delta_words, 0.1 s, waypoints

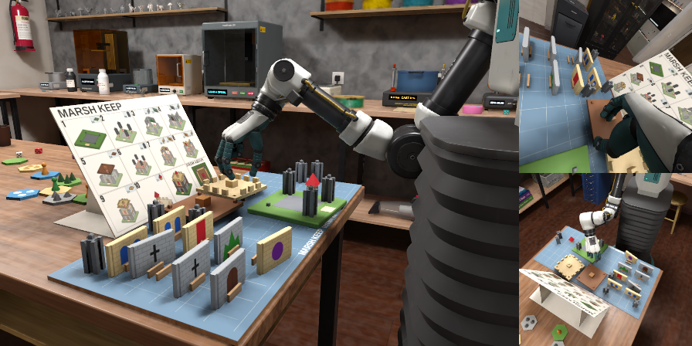R -39 239 856, 0 100 -1, -93 0 -36, 37, tips 15 21 124, 24 73 125, 6 73 125, -10 40 66, -21 39 60. Base. Camera 357, 0 27 96, 100 0 0

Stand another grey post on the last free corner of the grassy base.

R left 20 near 21 ccw 9 open 1t500500500i500500500m500500499r500500499l499500500 B500500500
